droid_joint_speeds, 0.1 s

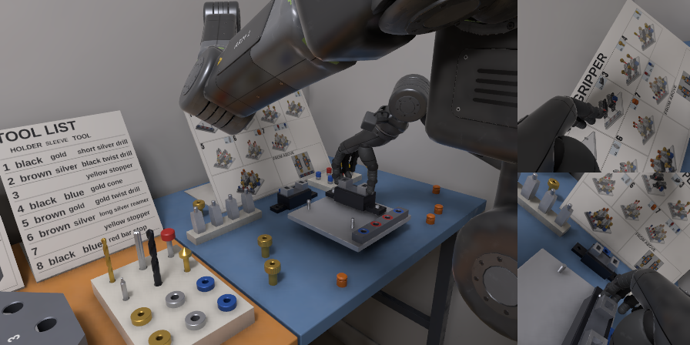R joints 13 15 -35 118 3 -86 26, 400 -75 99, 0 -2 -100, 97 23 -1, 68, tips 16 8 125, 21 90 126, 4 90 125, -12 84 122, -28 85 109. L joints 64 8 -35 60 36 -76 1, 660 83 252, 0 0 -100, -91 42 0, 96, tips 15 12 123, 21 -106 124, 4 -106 125, -13 -107 122, -28 -104 102. Torso joints 396. Base. Camera -187 456 425, 84 -42 -36, -46 -88 -4

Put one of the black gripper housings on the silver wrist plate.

[-0.03, 0.01, -0.01, -0.05, -0.02, 0.08, 0.00, 0.45, 0.000, 0.000, 0.000, 0.000, 0.000, 0.000, 0.000, 0.000, 0.000, 0.000, 0.000, 0.000, 0.000, 0.000, 0.000, 0.00, 0.00, 0.00, 0.00, 0.00, 0.00, 0.00, 0.00, 0.000, 0.000, 0.000, 0.000, 0.000, 0.000, 0.000, 0.000, 0.000, 0.000, 0.000, 0.000, 0.000, 0.000, 0.000, 0.000, 0.000, 0.000, 0.00]
